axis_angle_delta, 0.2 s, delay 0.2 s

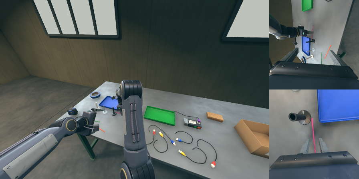R 375 -564 23, 0 0 -100, 14 -99 0, 33. L 376 -315 197, 12 -73 -67, -9 66 -74, 110. Camera 13 -82 658, 38 -75 -54, -89 -45 0

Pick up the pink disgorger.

right position: 0.0 0.0 0.0; rotation: -0.67 -0.39 -0.63 0.1
left position: -0.3 -0.9 -0.1; rotation: -0.99 -0.05 0.13 2.2
